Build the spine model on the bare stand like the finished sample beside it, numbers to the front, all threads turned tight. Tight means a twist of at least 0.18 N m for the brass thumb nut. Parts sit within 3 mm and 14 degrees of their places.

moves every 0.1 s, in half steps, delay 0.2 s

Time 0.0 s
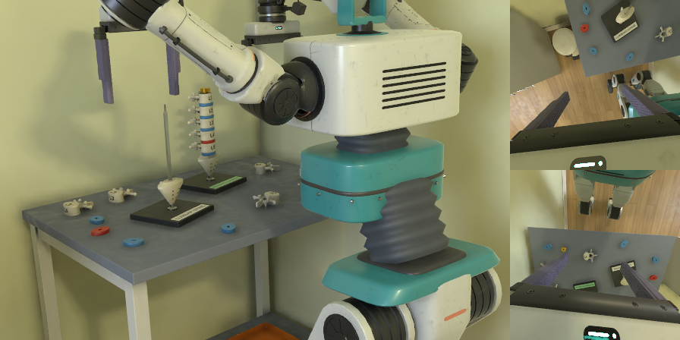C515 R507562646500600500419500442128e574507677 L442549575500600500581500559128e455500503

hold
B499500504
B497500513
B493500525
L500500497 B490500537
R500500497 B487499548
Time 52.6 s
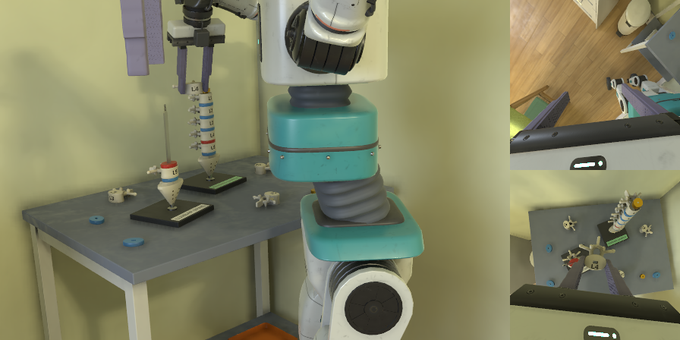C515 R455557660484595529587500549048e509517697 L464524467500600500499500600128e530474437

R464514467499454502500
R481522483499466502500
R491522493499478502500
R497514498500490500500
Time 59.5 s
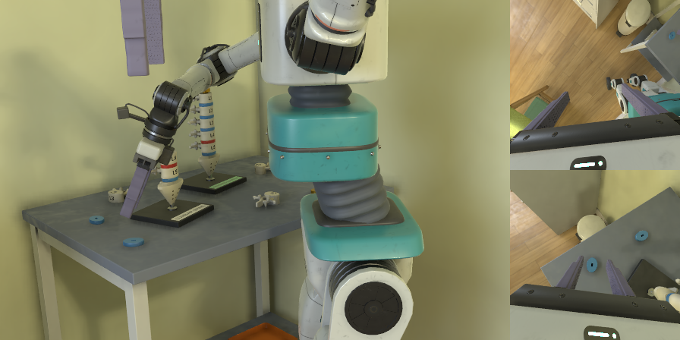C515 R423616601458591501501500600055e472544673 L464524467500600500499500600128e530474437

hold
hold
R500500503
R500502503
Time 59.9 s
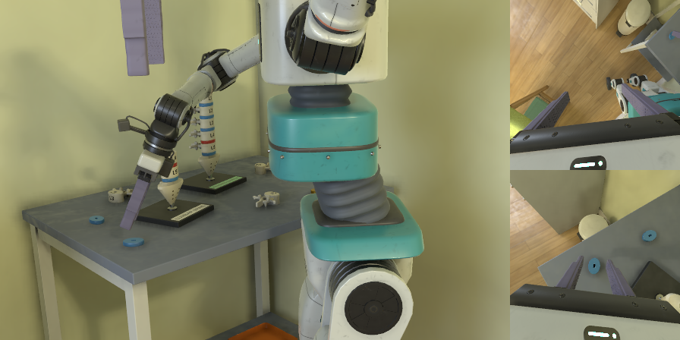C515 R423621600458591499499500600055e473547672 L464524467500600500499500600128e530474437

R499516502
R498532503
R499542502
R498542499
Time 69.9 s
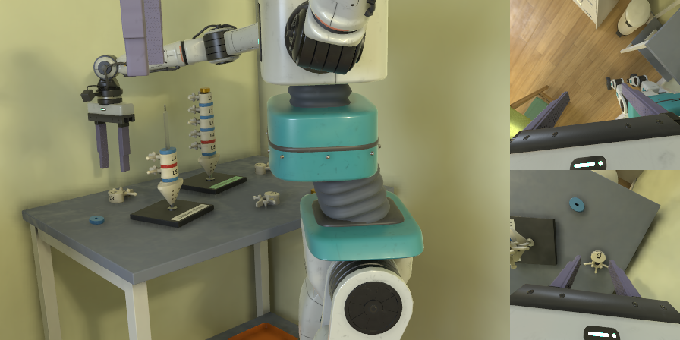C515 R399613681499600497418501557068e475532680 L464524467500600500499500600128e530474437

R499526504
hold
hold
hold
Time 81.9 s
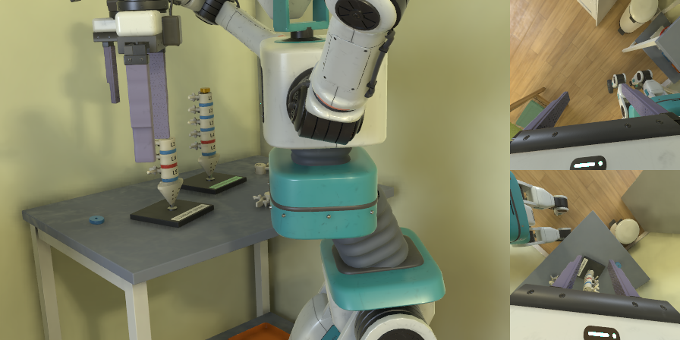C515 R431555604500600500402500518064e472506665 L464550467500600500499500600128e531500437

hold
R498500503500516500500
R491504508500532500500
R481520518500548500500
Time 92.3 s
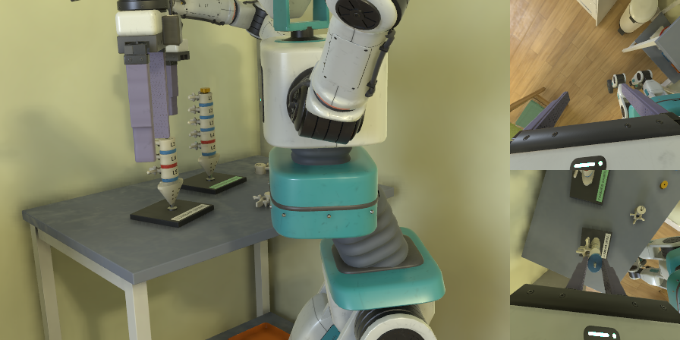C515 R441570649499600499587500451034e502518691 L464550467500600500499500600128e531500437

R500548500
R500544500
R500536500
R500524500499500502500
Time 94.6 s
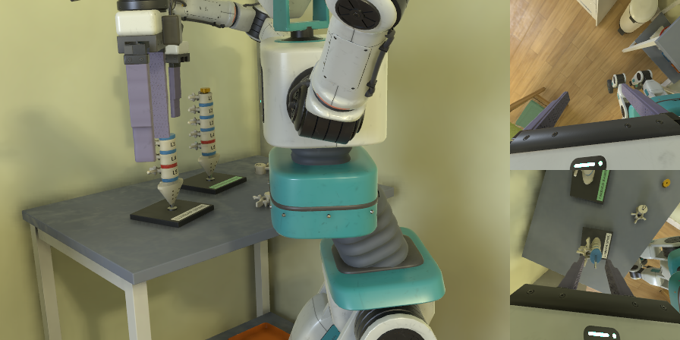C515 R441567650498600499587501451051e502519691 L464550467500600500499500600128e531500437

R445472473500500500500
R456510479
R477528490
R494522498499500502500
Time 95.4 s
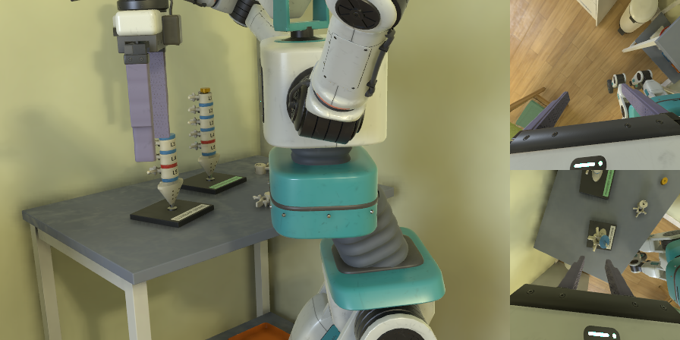C515 R431555644499600498587500451051e493509683 L464550467500600500499500600128e531500437

R499486502e502480497 L500484500e500484500
R500470500e500468500 L500470500e500470500
R501458498e498460499 L500458500e500458500
R500448500e500454497 L500448500e500454503
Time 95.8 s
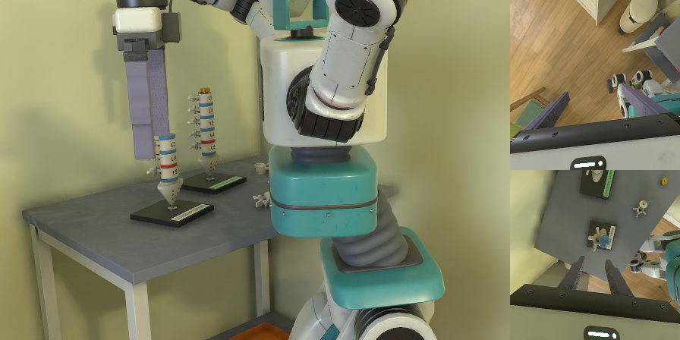C515 R430553645499600498587500451051e493507683 L464548467500600500499500600128e531498437

R500454500e500456497 L500454500e500456503
R500458500e498460499 L500460500e500460500
R500462500e499462502 L500462500e500462500
R500462500e500462500 L500462500e500462500
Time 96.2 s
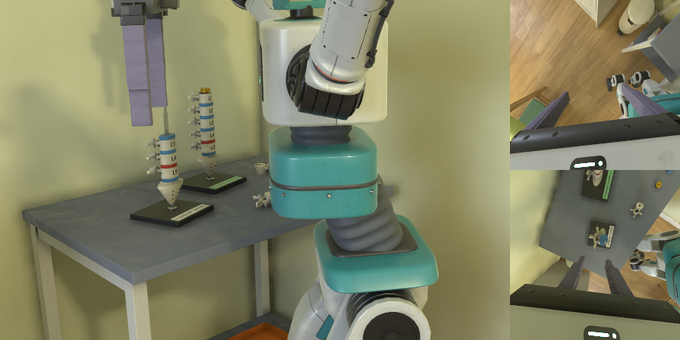C515 R430543644498600498587501451051e493498682 L464538467500600500498500600128e531489438

R500464500e500462500 L500464500e500462500
R500462500e500460500 L500460500e500462500
R500466500e499462502 L500466500e500464497
R500478500e500470503 L500478500e501472496
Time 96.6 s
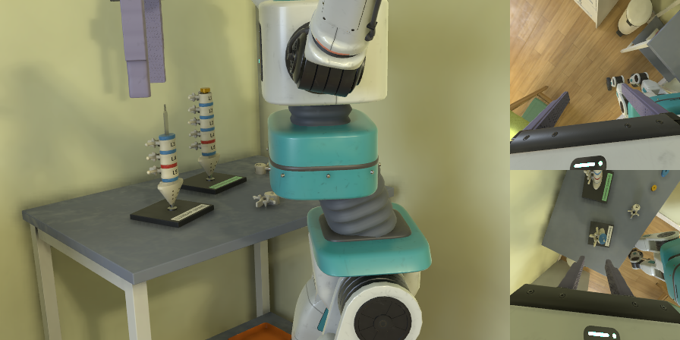C515 R430534644498600498587501451051e493489682 L464529467500600500499500600128e531480438

hold
L500500500
hold
hold
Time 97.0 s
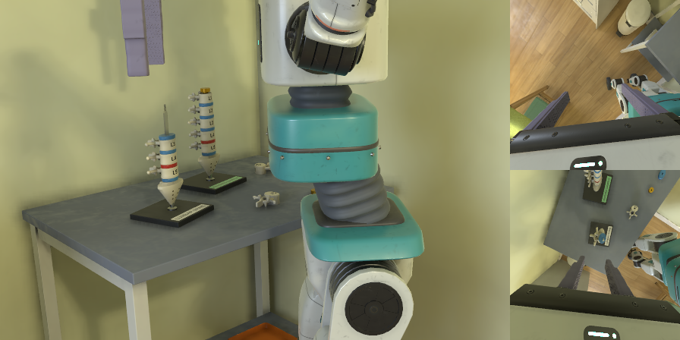C515 R430529644498600498587501451051e493483683 L464524467500600500499500600128e531474437

hold
R505494474
R515494448498500499500
R546510447501496498500
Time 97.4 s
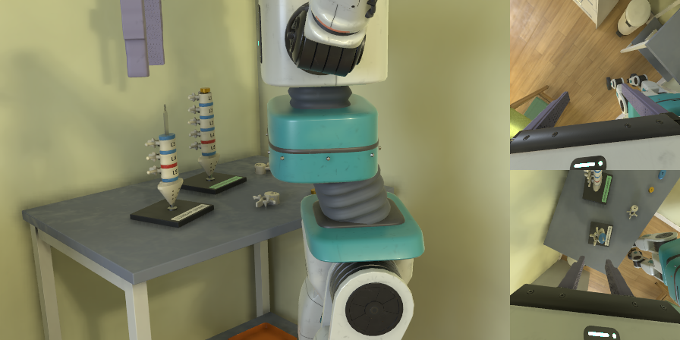C515 R431529644498600498587500451051e493483683 L464524467500600500499500600128e531474437

R579534463501490498500
R594552499501472498500
R594562535502450497500
R587568557505436496500
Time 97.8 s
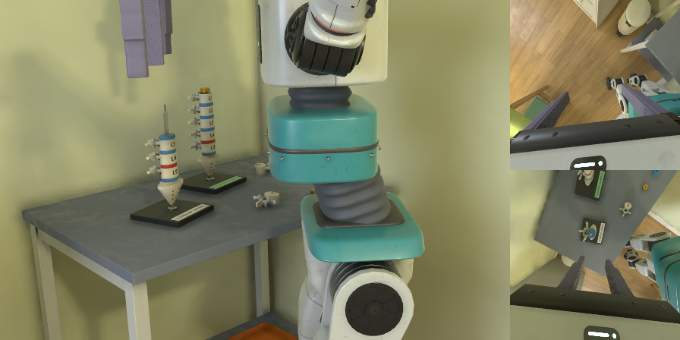C515 R443534634499600499590501456051e495483684 L464524467500600500499500600128e531474437

R580570570507430498500
R573570576507430498500
R564566577506432499500
R546550561506446499500
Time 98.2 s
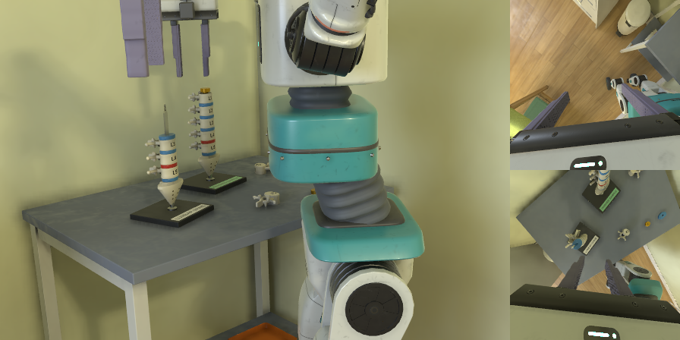C515 R461549647499600503600501503051e509503695 L464524467500600500499500600128e530474437

R530534543506464499500e553548503
R522526537506474499500e551526499
R523526536504476501500e552526495
R522524534504476501500e552528495
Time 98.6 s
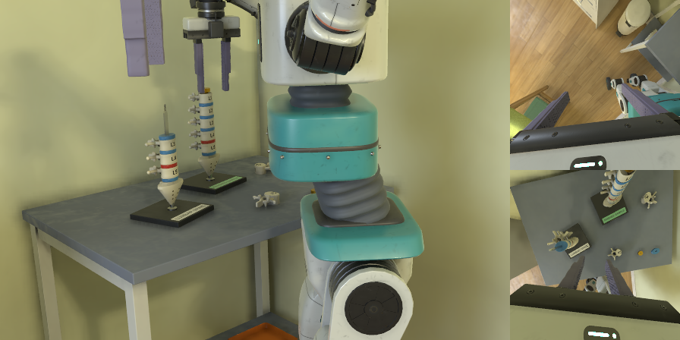C515 R470559659497600506592500539051e524523698 L464524467500600500499500600128e531474437

R525534547503466502500e572532485
R535554570503448502500e612534470
R543566589505436504500e639516454
R544568597505434506500e636484441
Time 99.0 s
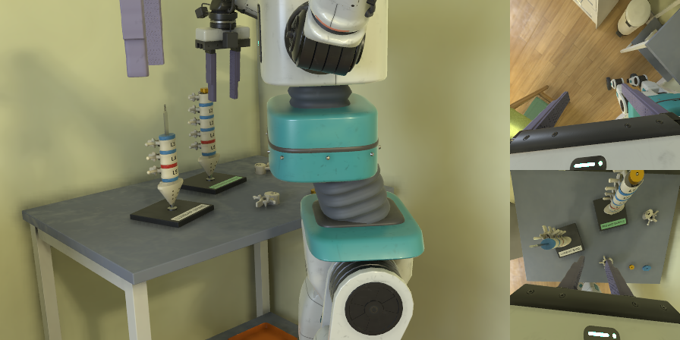C515 R476566669494600507580501560051e538529696 L464524467500600500499500600128e531474437

R539566601505436506515e612476443
R535566603505438506500e578492452
R530568602504440508500e549512462
R526568601502444507500e524518478
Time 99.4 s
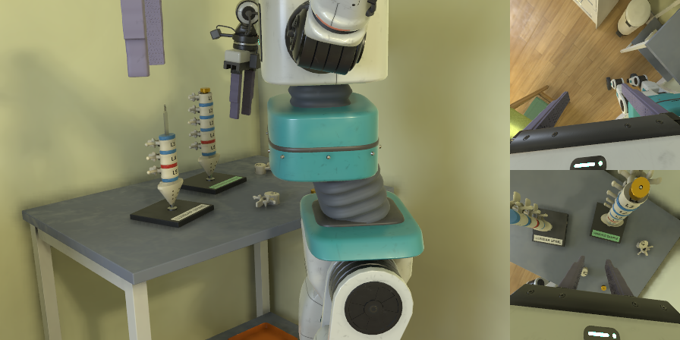C515 R485581691487599505542501591052e566528685 L464524467500600500499500600128e531474437

R523570601502448507500e501514496
R519570603502450507500e485512509
R515572602501460506500e470518520
R510572601500474503500e455518529
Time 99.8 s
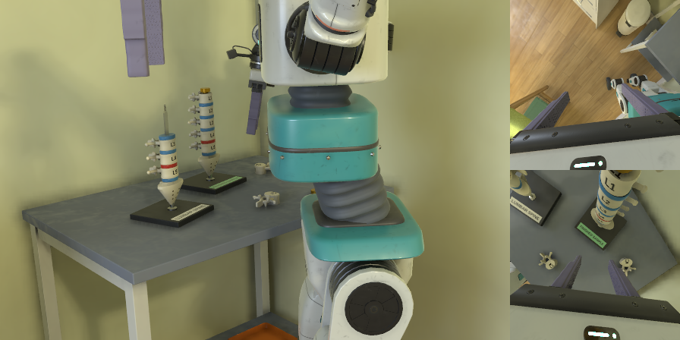C515 R492596713482598500502501600066e572531680 L464524467500600500499500600128e531474437

R507572596500486503500e448516531
R502570590502494501500e444516530
R499560570
R496548545
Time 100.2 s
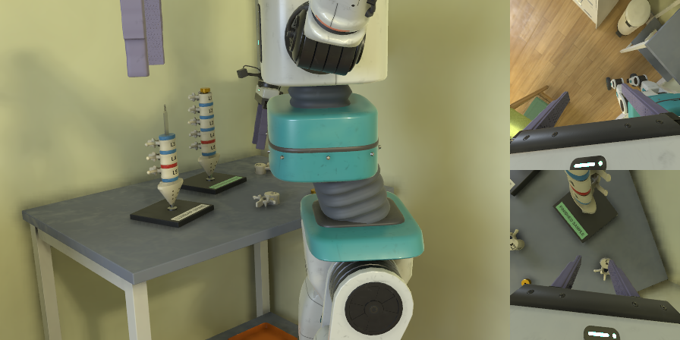C515 R495612735480598495484501599066e563534685 L464524467500600500499500600128e531474437

R494530524
R495512509
hold
hold
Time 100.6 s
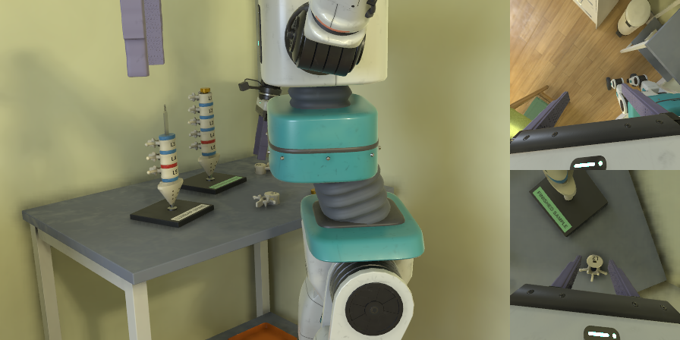C515 R495621744480598496483501599066e554536690 L464524467500600500499500600128e531474437

hold
hold
R497516498502500501500
R497532498
R498540499
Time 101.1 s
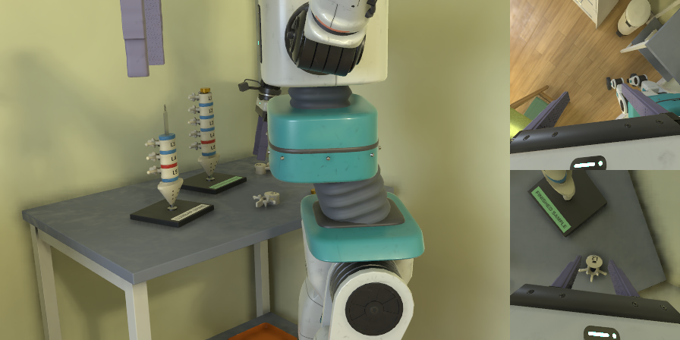C515 R495621744480598496484500599066e554537690 L464524467500600500499500600128e531474437

R498540499e488520499
R498530499
R500520500
R500510500
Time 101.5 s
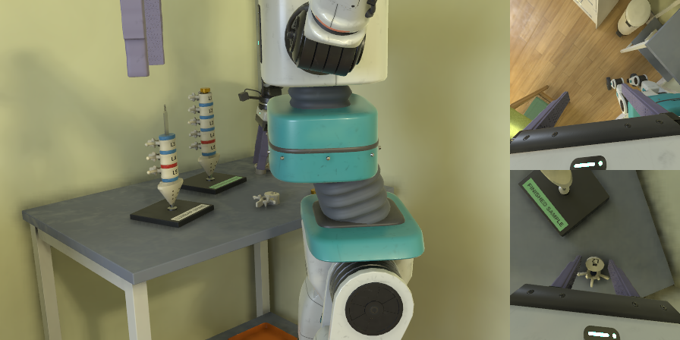C515 R494629743479598497483500599066e552540690 L464524467500600500499500600128e531474437

hold
hold
R500500500499500502460
R500500500499500502460
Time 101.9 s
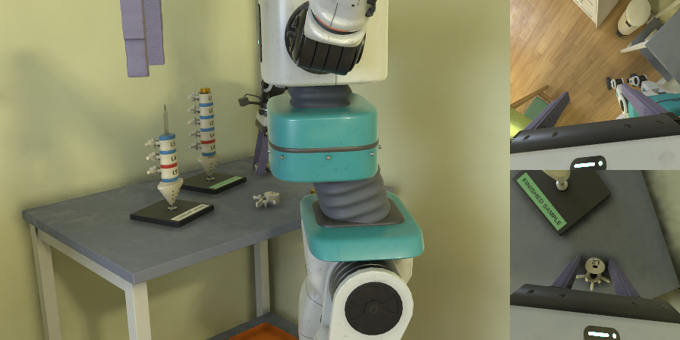C515 R494632743479598497483500599066e551541690 L464524467500600500499500600128e531474437

R502500501500500500460
hold
R500500500500500500460
R500500500500500500490
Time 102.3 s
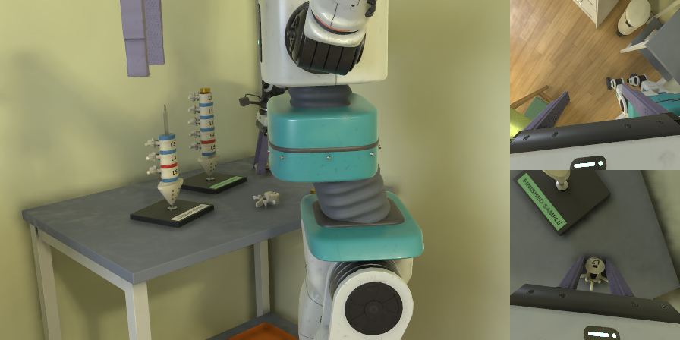C515 R494632743479598496483500599044e551541690 L464524467500600500499500600128e531474437

R500496500500500500490
R500474500500500500490
R499450494500496500500
R501438473500474500500
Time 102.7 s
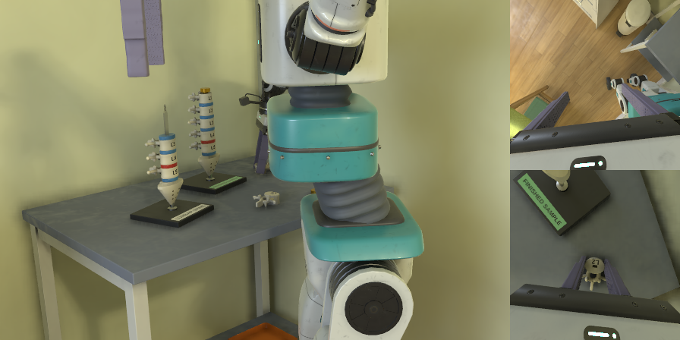C515 R494631744479598496484500599044e552541690 L464524467500600500499500600128e531474437

R502432446500450500500e533482490
R499428423498442499500e537484485
R493426411498440499500e533480487
R488426405498442499500e530478488
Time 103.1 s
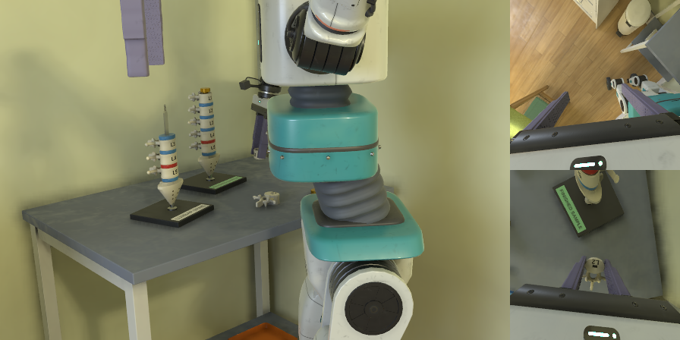C515 R494617735480598492459499591044e558536688 L464524467500600500499500600128e531474437

R483428404497444500500e519486492
R479428403497444500500e506486499
R473428404497444500500e496486505
R468428404498446499500e483488512
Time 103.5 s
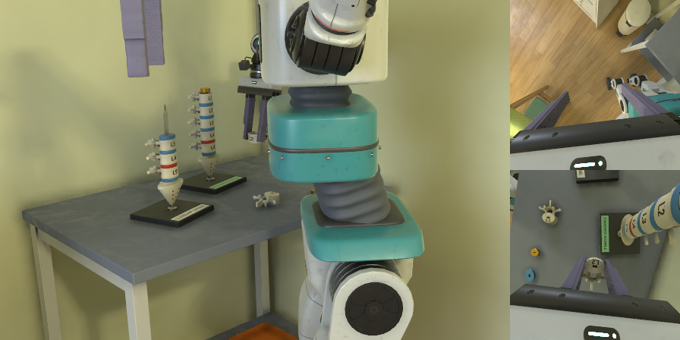C515 R491601715486598485424499565044e564532685 L464524467500600500499500600128e530474437

R461430407497446500500e470490520
R455430407497444500500e456486527
R451430409498444499500
R449432412498446499500e426466537
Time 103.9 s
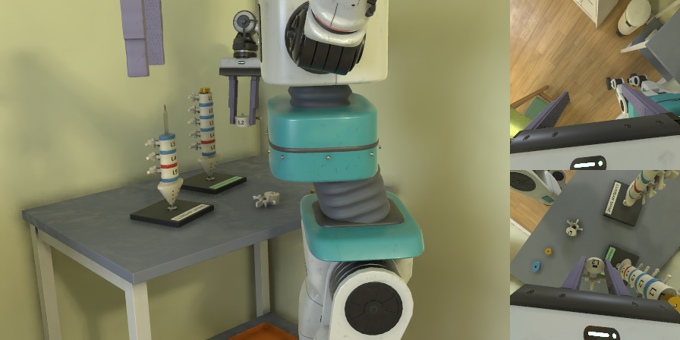C515 R484585694494598481404499529044e562529687 L464524467500600500499500600128e530474437

R443436413497444500500
R439438415497442500500
R433440420498442499500
R426444423498442499500
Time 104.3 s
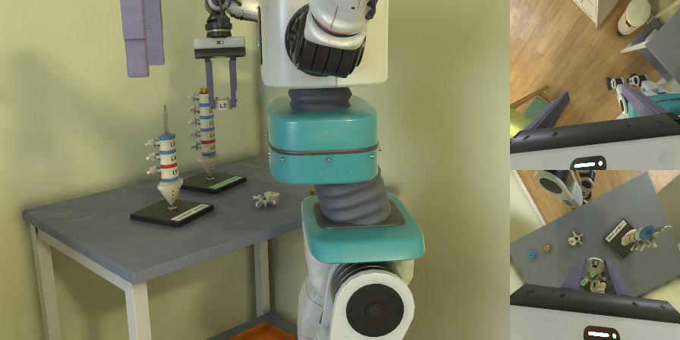C515 R472570675503598480401500485044e546523695 L464524467500600500498500600128e531475437

R420450423499440502500
R420462430499438502500e373464485
R424476441499440502500
R437494457500450503500
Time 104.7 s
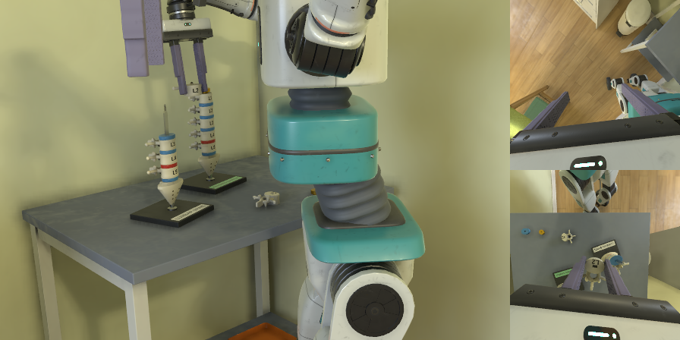C515 R456558658512598483418500442044e516518698 L464524467500600500499500600128e531475437

R455512470502458501500
R472520484499470502500
R486522495499480502500
R496514499
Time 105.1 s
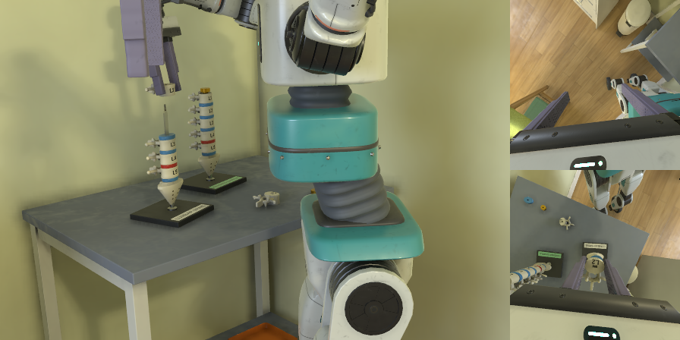C515 R443557649518598489445500417044e495512693 L464524467500600500499500600128e531474437

hold
R500500500500500500500
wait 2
R500504500
R500508500
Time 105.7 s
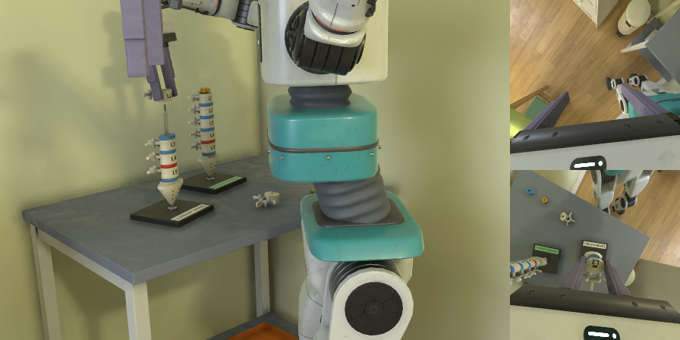C515 R442560648518598489450500413044e493513692 L464524467500600500499500600128e531474437

R502512501
R500512500
R500510500
R500510500
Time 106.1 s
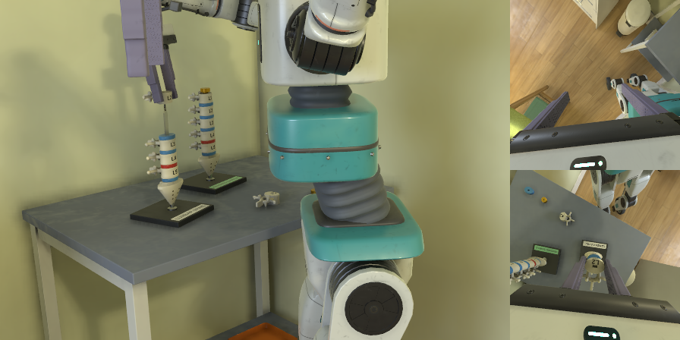C515 R442562648518598489450500413044e493513692 L464524467500600500499500600128e531474437

R500510500
R500510500
R500510500
R500510500
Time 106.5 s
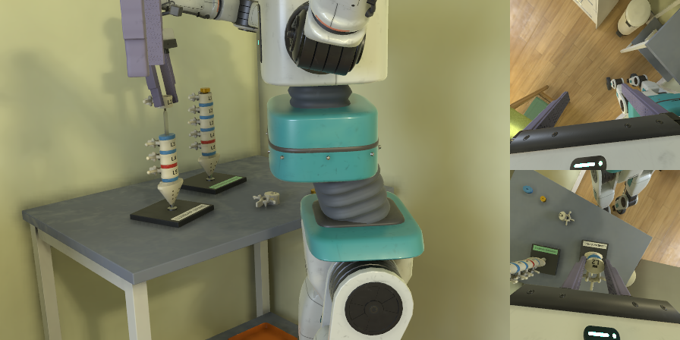C515 R442564648518598489450500413044e494514692 L464524467500600500499500600128e531474437

R500510500
R500510500
R500510500
R500510500
